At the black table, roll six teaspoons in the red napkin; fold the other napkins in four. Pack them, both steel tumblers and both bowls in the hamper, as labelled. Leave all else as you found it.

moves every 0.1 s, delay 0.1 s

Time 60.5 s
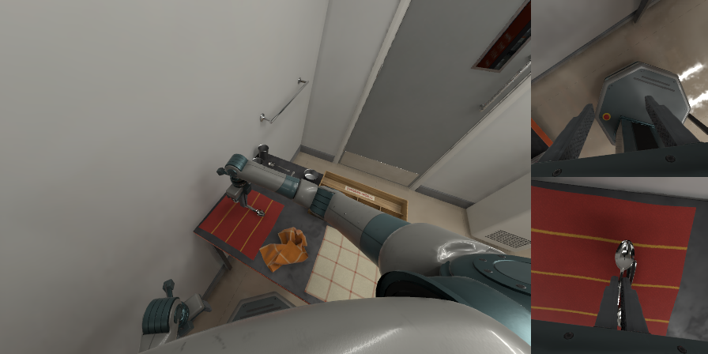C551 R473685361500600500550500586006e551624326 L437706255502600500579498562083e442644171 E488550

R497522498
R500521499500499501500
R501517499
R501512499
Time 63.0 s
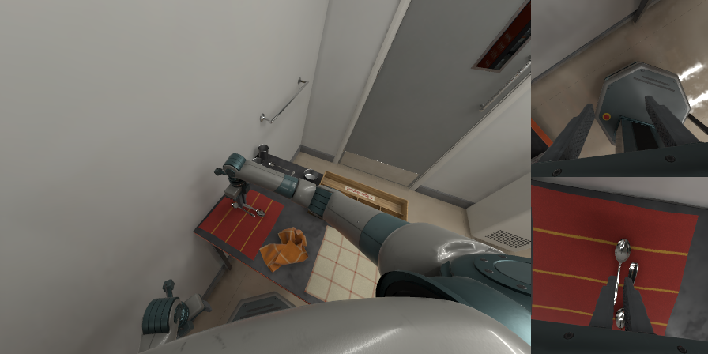C551 R472682361500600500547500588013e549624327 L437706255502600500579498562083e442644171 E488550

R523492511500486500500
R528495515500482500500
R531496517500479500500
R532497518500478500500e529485512
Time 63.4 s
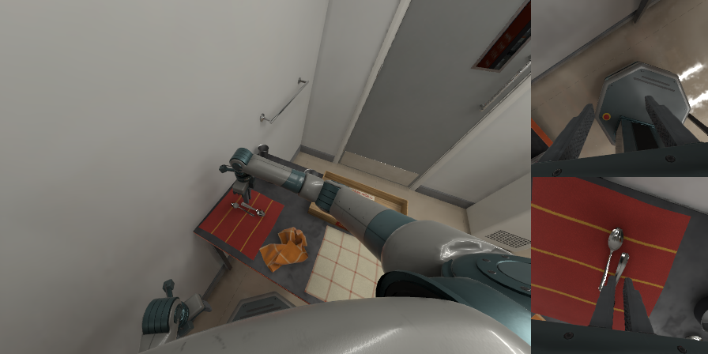C551 R480679366500600500532500595013e555621330 L437706255503600500579498562083e442644171 E488550

R533497518500478500500
R533496518500478500500
R533496518500478500500
R533497518500478500500
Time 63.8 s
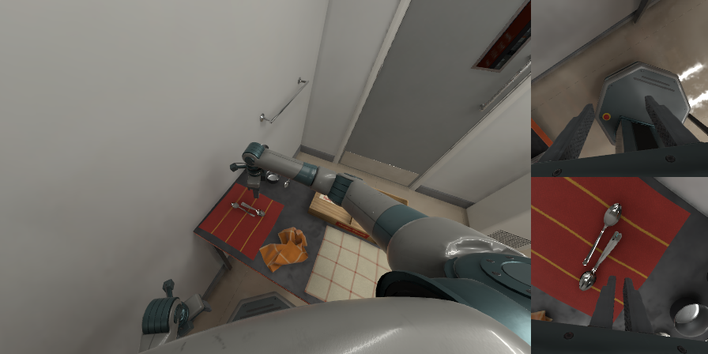C551 R490679372500600500506500600013e565616333 L437706255502600500579498562083e442644171 E488550

R533497519500478500500
R533496519500478500500
R534496518500478500500
R533496518500478500500
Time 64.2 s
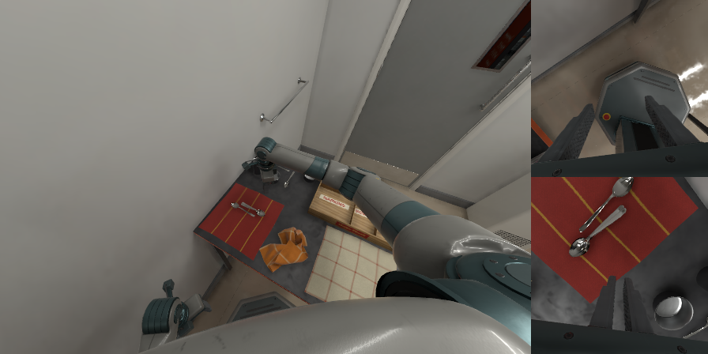C551 R501678378500600500480500598013e574611335 L437706255502600500579498562083e442644171 E488550

R533496518500478500500
R533497518500478500500
R533497519500478500500
R531497520500478500504
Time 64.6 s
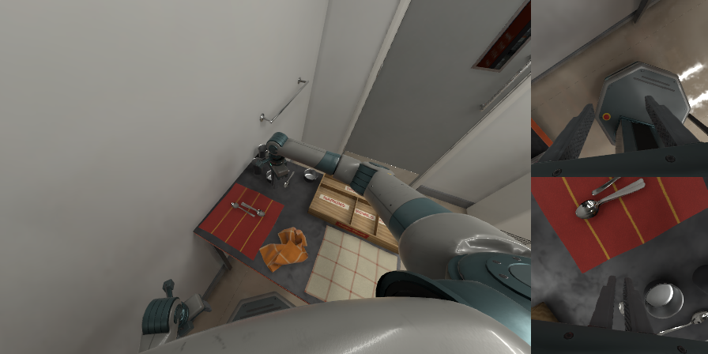C551 R513677385500600500456500590013e582607337 L437706255502600500579498562083e442644171 E488550

R529499524501478500500
R526502527501478500504
R525504531500478500500
R523505533500478500504
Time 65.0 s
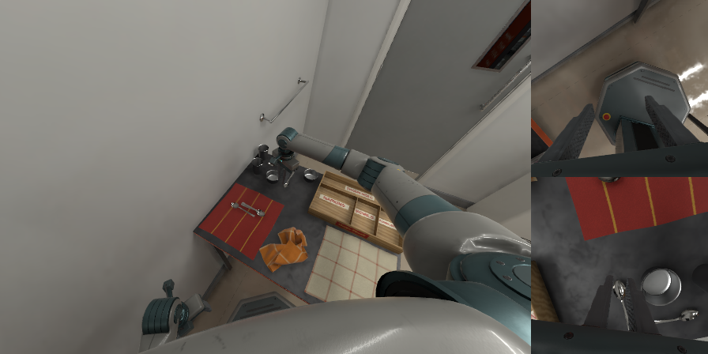C551 R522677393500600500434500575021e586602338 L437706255502600500579498562083e442644171 E488550

R521505531500479500500
R519505530501481500500
R518505526501483500500
R515507522501485500503
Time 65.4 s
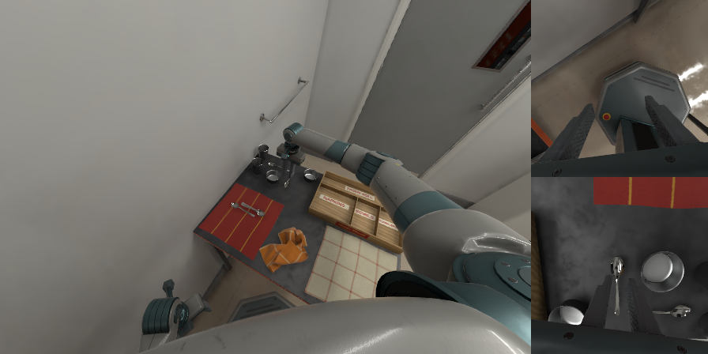C551 R529679404500600499418500557025e585599340 L437706255502600500579498562083e442644170 E488550

R511511516501489500500
R507517511501493500500
R504523505501496500500
R502526502
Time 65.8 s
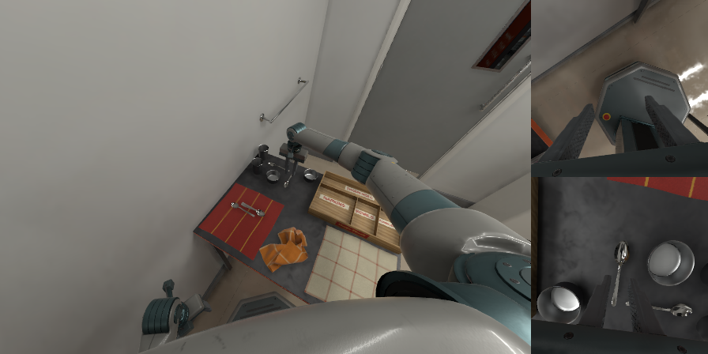C551 R533684410500600500411500546028e581598341 L437706255502600500579498562083e442644170 E488550

R501525499
R500522499
R500518499
R499513499
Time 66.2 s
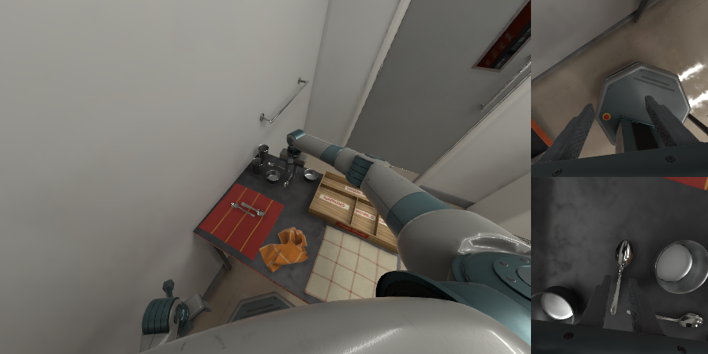C551 R534692410500600500411500545028e578602340 L437706255502600500579498562083e442644170 E488550

R499507499
hold
hold
hold
